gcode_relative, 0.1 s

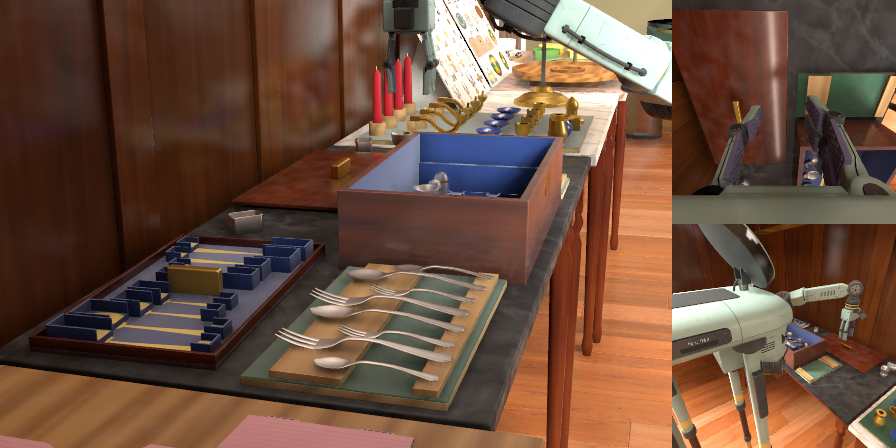R 692 -29 956, -1 0 -100, -100 0 1, 55. Base. Camera 267 1643 1197, 31 -91 -28, -95 -32 -2

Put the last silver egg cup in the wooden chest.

G91 G1 X9.3 Y-27.3 Z-0.5
